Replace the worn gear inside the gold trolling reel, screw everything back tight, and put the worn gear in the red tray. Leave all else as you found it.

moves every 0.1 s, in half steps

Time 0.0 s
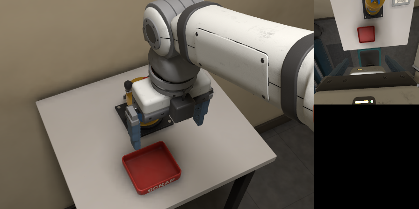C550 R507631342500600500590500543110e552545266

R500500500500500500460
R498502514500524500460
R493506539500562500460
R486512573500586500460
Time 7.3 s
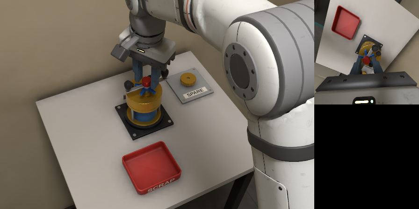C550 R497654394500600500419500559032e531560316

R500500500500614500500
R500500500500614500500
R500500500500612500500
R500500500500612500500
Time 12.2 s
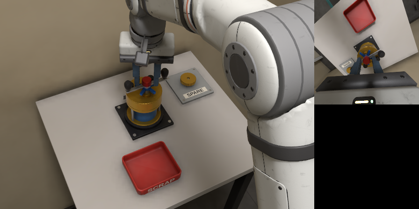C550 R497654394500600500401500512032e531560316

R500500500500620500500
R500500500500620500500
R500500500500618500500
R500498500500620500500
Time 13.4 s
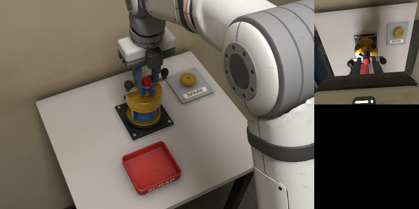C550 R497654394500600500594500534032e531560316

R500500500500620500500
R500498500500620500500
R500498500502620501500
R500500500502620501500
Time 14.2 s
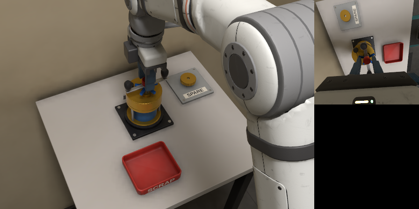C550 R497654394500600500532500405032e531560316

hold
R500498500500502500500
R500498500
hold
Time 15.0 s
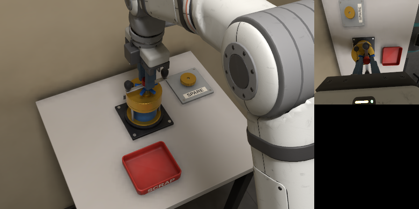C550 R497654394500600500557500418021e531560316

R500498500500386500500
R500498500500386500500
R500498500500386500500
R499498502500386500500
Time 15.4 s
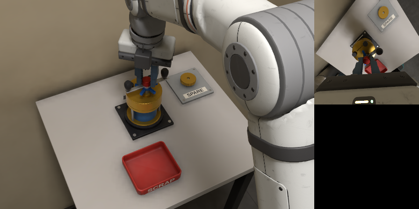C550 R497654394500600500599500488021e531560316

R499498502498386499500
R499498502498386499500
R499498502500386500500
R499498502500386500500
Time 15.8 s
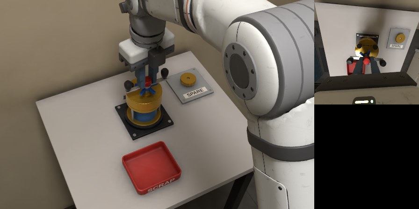C550 R497654394500600500574500567021e531560316

R499498502500386500500
R499498502500384500500
R500498500500384500500
R500498500500386500500
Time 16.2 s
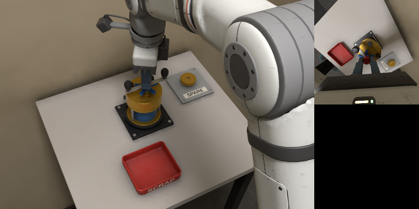C550 R497654394500600500509500600021e531560316

R500498500500386500500
R500498500500386500500
R500498500498386499500
R500498500498386499500
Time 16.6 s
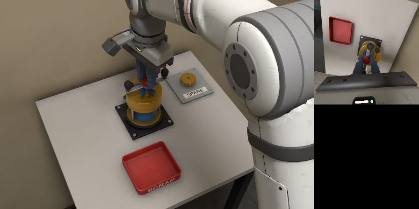C550 R497654394500600500424500565021e531560316

R500498500498386499500
R500498500500386500500
R500498500500392500500
R500498500500432500500
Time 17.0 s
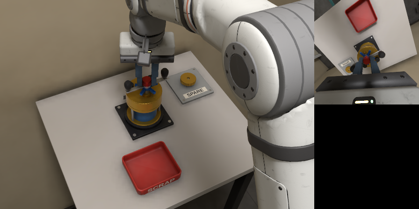C550 R497654394500600500401500488021e531560316

R500498500500476500500
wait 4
R500496500
hold
hold
R500496500500500500511
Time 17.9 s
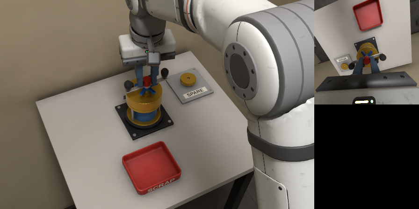C550 R497654394500600500403500477021e531560316

hold
hold
hold
R500500500500524500500
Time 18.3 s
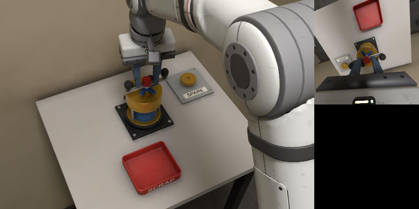C550 R497654394500600500402500479032e531560316

R500500500500568500500
R500500500500600500500
R501500498500608500500
R501500498500610500500
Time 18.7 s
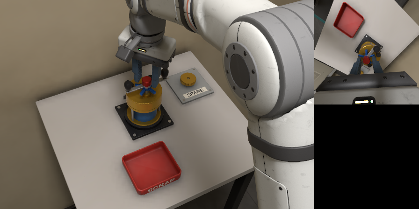C550 R497654394500600500412500548032e531560316

R500500500500610500500
R500500500500610500500
R500500500500610500500
R500498500500612500500
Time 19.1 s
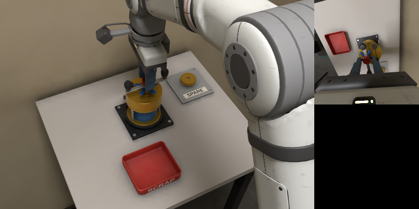C550 R497654394500600500466500594032e531560316

R500500500500612500500
R500500500500610500500
R500500500500610500500
R500498500500610500500
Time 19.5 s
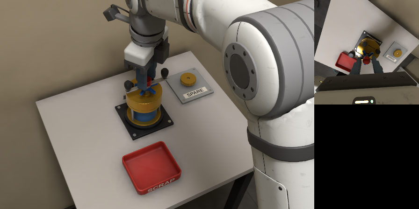C550 R497654394500600500555500584032e531560316

R500500500500610500500
R500500500500610500500
R500500500500610500500
R500498500502610501500
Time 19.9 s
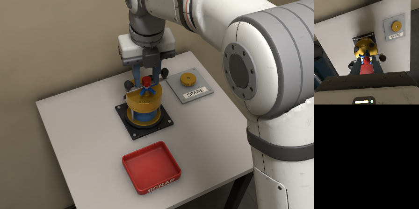C550 R497654394500600500599500517032e531560316

R501498498502610501500
R501500498500610500500
R500500500500612500500
R500500500500612500500
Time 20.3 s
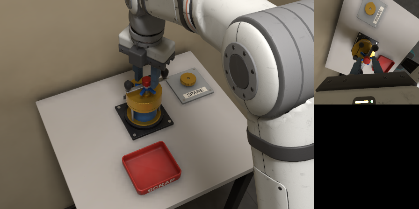C550 R497654394500600500585500448032e531560316

R500498500500610500500
R500500500500598500500
R500500500502580501500
R500500500502552501468
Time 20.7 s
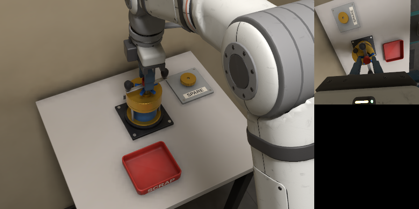C550 R497654394500600500525500403032e531560316

R500498500500522500500
R500500500
R500500500500500500500
hold
hold
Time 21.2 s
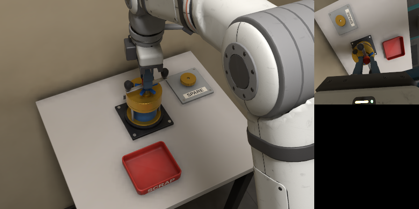C550 R497654394500600500520500402021e531560316

R500500500500474500500
R500500500500428500500
R500500500500396500500
R500500500500386500500
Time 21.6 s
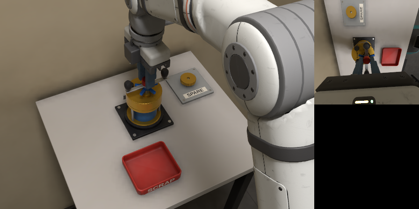C550 R497654394500600500560500420021e531560316

R500500500500384500500
R499500502500384500500
R499500502500384500500
R499500502500384500500
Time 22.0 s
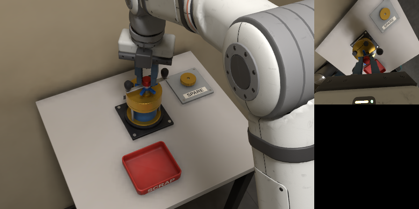C550 R497654394500600500600500494021e531559316

R499500502500384500500
R499500502500384500500
R499500502500384500500
R499500502500384500500
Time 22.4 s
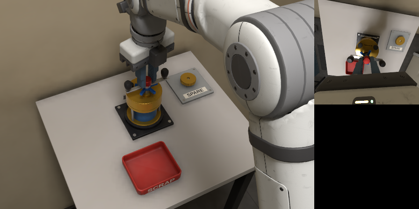C550 R497653394499600500577500564021e531559316

R499500502501384498500
R499500502501384498500
R499500502500384500500
R499500502500384500500
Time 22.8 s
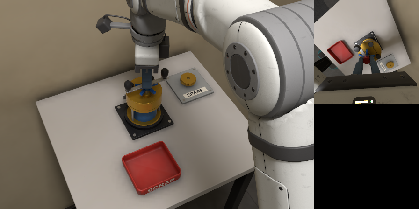C550 R497653394500600500491500600021e531560316

R500498500500384500500
R500498500500384500500
R500496500500384500500
R500494500500384500500
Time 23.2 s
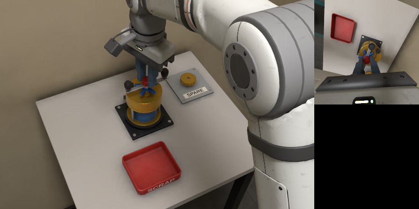C550 R497653394500600500418500558021e531560316

R500492500500384500500
R500490500500384500500
R500490500500410500500
R500498500500456500500
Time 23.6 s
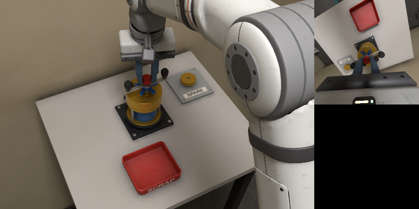C550 R497652394500600500402500482021e531559315

R500500500500488500500
hold
hold
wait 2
R501502498
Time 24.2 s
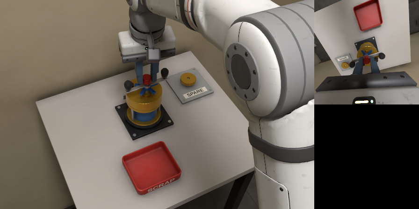C550 R497652394500600500403500477021e531559315

hold
hold
hold
R500488500
R497476501500508500500
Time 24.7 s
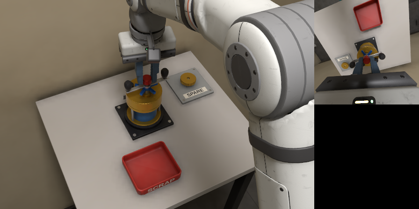C550 R497652394500600500403500477021e531559315

R489468506500546500500
R476470513500588500500
R453490525500610500500
R433514530500614500500
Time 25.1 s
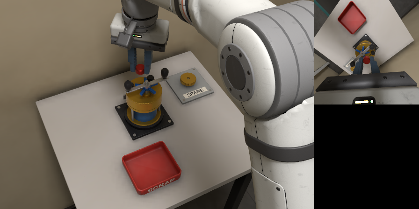C550 R492646397500600500405500531021e529561317

R419536531500614500500
R417550521500614500500
R418560506502614501500
R420566491502614501500
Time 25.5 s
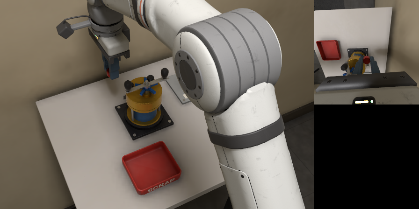C550 R475656402500600500460501592021e518570325

R425568481502614501500
R431570472502614501500
R438574467501614503500
R447576467499614502500
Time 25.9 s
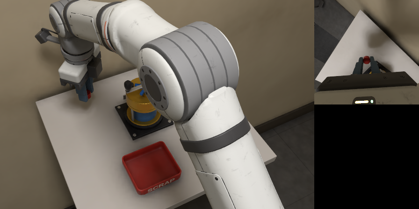C550 R459672396500600500543500591021e509577327

R462572473499616502500
R475564482500608500500
R491546491500568500500
R498534499
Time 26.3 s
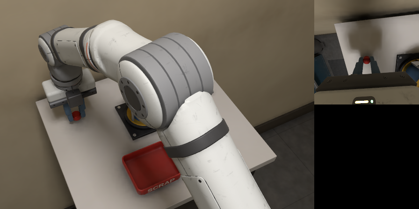C550 R453685393500600500591500541021e503582329

R500524500
R500516500
R500508500
hold
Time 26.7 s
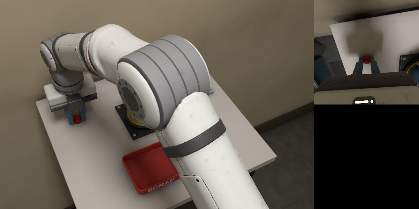C550 R453688393500600500592500539021e503584330

hold
R500504500500500500510
R500500500500500500511
R500498500
R500492500
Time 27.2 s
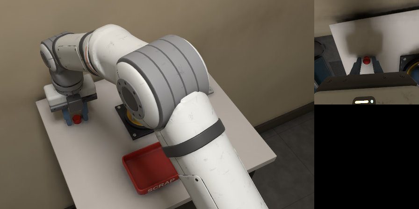C550 R453689393500600500592500539032e503584330

R500478500
R504458502
R523434513
R545418527500506500500
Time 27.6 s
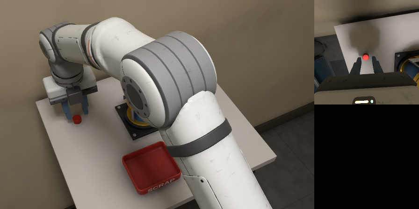C550 R454682393500600500592500539032e505580328

R567404540500534500500
R584396542500566500500
R597396530500590500500
R603400511500602500500
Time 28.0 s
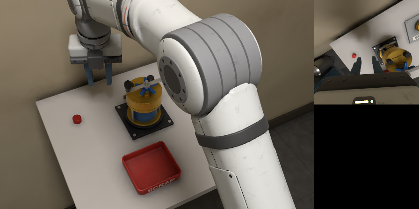C550 R472659401500600500600500497032e517571326

R608408486501606498500
R607424470501608498500
R585464465500608500500
R558506470498600499500
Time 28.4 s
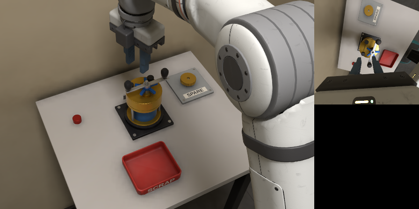C550 R494644396500600501568501426032e530559315

R527546484498562499500
R509564495500522500500
R500552500
R500528500500500500468
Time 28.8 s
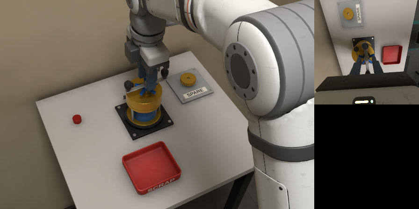C550 R498654394500600500545500410032e531560316

R500510500
R500504500
hold
hold
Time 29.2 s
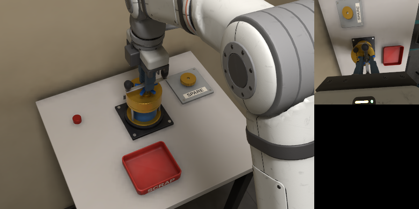C550 R497656394500600500545500410017e531560316

hold
hold
hold
R500488500
R500478500
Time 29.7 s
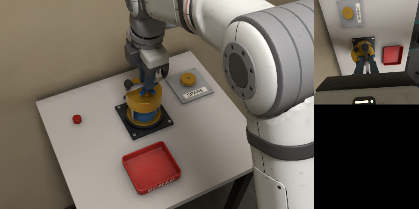C550 R497654394500600500545500411017e531560316

R500468500
R495466497
R473462487
R444466474
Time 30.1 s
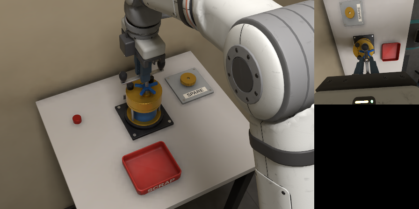C550 R495648393500600500545500410017e531559314

R410492460
R391524454
R393560455
R410588460
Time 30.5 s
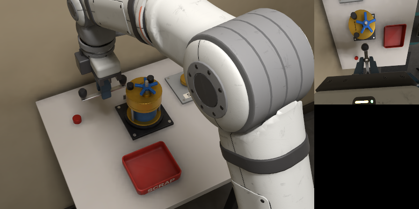C550 R472655383500600500545500411017e522561312

R436612472
R460624481500502500500
R480618491
R495602497
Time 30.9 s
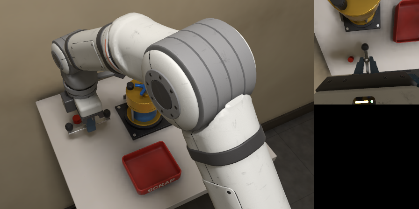C550 R464680380501600500544500410017e512569319

R500570500
R503542499
R501522498
R500516500
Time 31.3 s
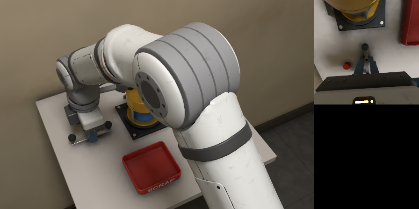C550 R464688380500600500544500410017e509573322

hold
hold
R502502501500500500510
R502498501500500500513
hold
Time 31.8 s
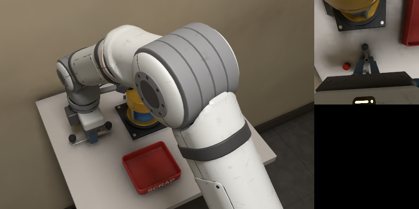C550 R464689380500600500544500410023e509573323

hold
hold
R500496500
R500480500
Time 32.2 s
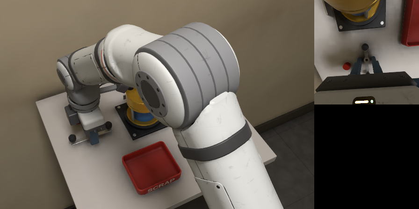C550 R464689380500600500544500410030e509573323

R500462500
R501452498
R502450501500504500536
R509440504500528500500
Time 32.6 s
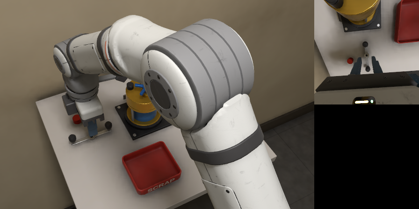C550 R464679380500600500543500410030e511569319

R523424508500552500500
R544410518500564500500
R562406527500568500500
R577410534500568500500
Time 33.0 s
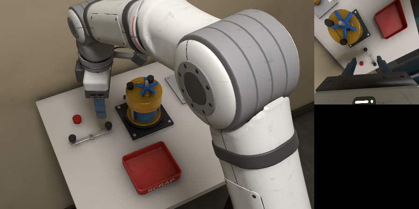C550 R475659385500600500494500400066e520563315

R584418537500566500500
R588434539500566500500
R586454538500566500500
R568490529500566500500
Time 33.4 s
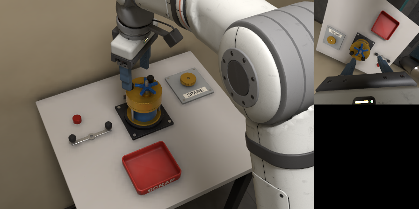C550 R493647392499600500447500415066e530558313

R544524518501562498500
R520546509499538497500
R505550503
R500538500
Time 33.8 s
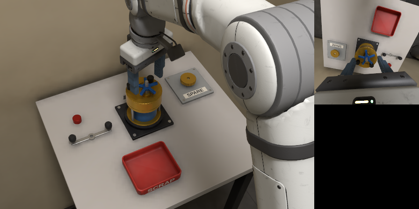C550 R497655394500600499429500430066e531560316

R500524500502500501460
R501510498502500501460
R500502500500500500460
R500500500500500500460
